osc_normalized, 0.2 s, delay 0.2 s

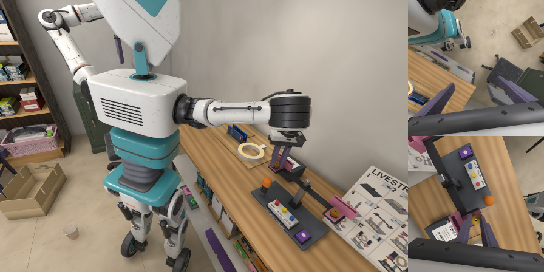R 216 -565 172, 1 -1 -100, -30 95 -1, 25. L 339 281 472, 0 0 -100, 0 100 0, 128. Base. Camera -492 -453 720, 78 27 -56, 37 -93 6

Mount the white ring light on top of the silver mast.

[0.001, 0.000, -0.003, -0.011, -0.007, -0.032, 0.65, 0.000, 0.000, 0.000, 0.000, 0.000, 0.000, -1.00, 0.000, 0.000, 0.000]
